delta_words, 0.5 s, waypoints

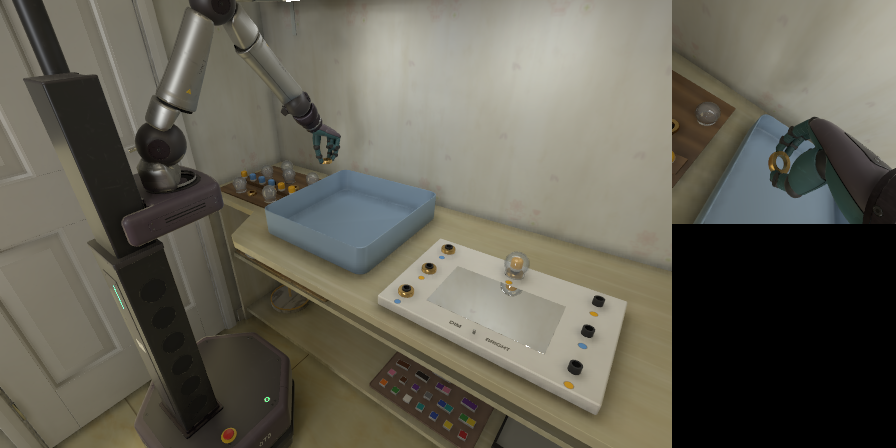R -57 417 1202, 0 100 0, 71 0 71, 28, tips 15 24 125, 24 66 125, 6 68 126, -10 43 56, -22 41 51. Base. Camera 606, -3 49 87, 100 5 0

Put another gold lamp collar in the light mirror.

R right 154 near 168 cw 15 close 15t501517496i499493498m500491497r500500500l500500500 B500500500
